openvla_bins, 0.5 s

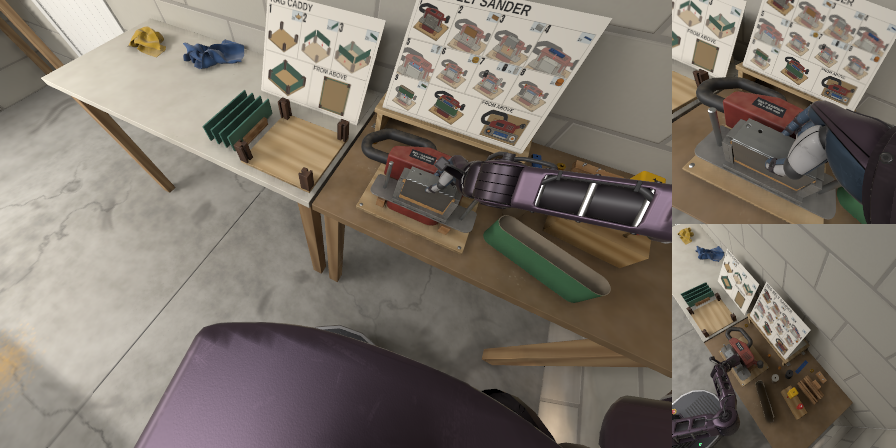R 222 -96 576, -35 26 90, 49 -77 41, 21, tips 13 15 104, 12 60 105, 5 38 52, -9 36 47, -18 35 43. Base. Head 19 61. Camera 628, 0 -48 -88

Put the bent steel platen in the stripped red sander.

129 129 130 128 128 128 18 128 128 128 128 128 128 128 128 128 128 128 128 128 128 128 128 128 128 128 128
